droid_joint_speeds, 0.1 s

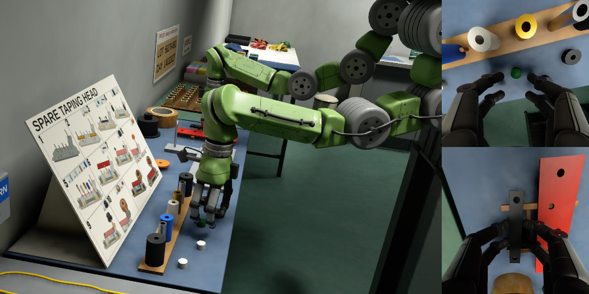R joints 15 19 29 54 135 128 32, 575 -327 22, 0 0 -100, 4 100 0, 19, tips 18 -16 147, 18 19 147, -18 17 147, -18 -19 146. L joints 17 -18 76 41 137 123 -165, 483 318 34, 0 0 -100, -26 -97 0, 38, tips 18 27 147, 18 -27 147, -18 -27 147, -18 27 147. Torso joints 764. Base. Camera 417 1182 525, 7 -93 -35, -98 -12 13

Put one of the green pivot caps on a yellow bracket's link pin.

[-0.01, 0.00, 0.02, 0.00, -0.02, 0.03, -0.01, 0.96, 0.000, 0.037, -0.011, 0.000, -0.058, -0.021, 0.000, -0.024, -0.021, 0.000, 0.022, -0.016, 0.00, 0.01, -0.01, 0.00, 0.01, -0.01, 0.01, 0.70, 0.000, -0.019, -0.003, 0.000, 0.017, 0.000, 0.000, 0.017, 0.000, 0.000, -0.017, 0.000, 0.000, 0.000, 0.000, 0.00]
